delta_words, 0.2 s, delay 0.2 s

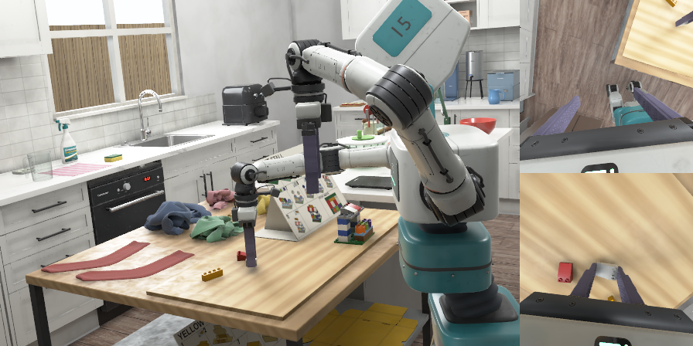R -73 612 1721, 0 100 0, -3 0 -100, 47. L 91 286 1268, 0 100 0, 12 0 99, 128. Base. Camera 657, -2 20 98, 100 8 0

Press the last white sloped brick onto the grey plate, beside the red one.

R right 19 up 14 away 15 cw 7 close 11 B500500500
